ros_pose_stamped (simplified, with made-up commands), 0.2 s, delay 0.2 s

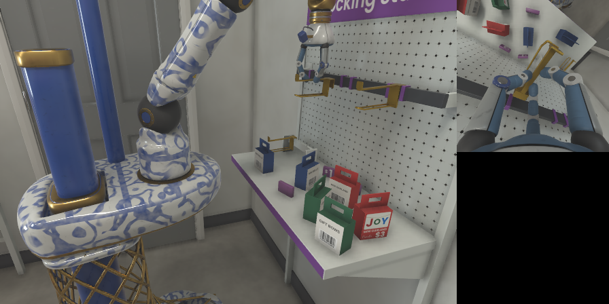R 523 -51 350, 0 0 -100, 15 99 0, 19, tips 0 -9 147, 18 11 147, -18 12 147. Base. Camera -79 -716 461, 39 84 -38, 90 -43 -2
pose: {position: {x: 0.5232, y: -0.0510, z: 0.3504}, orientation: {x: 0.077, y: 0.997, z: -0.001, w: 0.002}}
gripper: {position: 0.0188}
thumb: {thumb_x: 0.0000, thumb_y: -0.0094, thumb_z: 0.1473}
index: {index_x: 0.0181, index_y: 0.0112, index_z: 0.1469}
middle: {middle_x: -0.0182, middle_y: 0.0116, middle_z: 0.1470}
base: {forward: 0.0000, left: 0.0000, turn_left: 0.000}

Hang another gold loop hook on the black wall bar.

pose: {position: {x: 0.5240, y: -0.0835, z: 0.3859}, orientation: {x: 0.077, y: 0.997, z: -0.004, w: -0.004}}
gripper: {position: 0.0040}
thumb: {thumb_x: 0.0000, thumb_y: 0.0025, thumb_z: 0.1413}
index: {index_x: 0.0141, index_y: 0.0014, index_z: 0.1438}
middle: {middle_x: -0.0135, middle_y: 0.0016, middle_z: 0.1434}
base: {forward: -0.0001, left: 0.0000, turn_left: 0.000}
